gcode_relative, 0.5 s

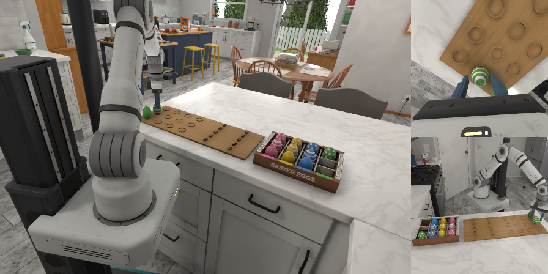R -50 580 57, 0 0 -100, 37 -93 0, 50. Base. Camera 322 -434 475, -11 87 -48, 99 15 6

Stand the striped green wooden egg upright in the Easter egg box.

G91 G1 X0.0 Y0.3 Z0.2 A0.0 B0.0 C0.0 S33.2
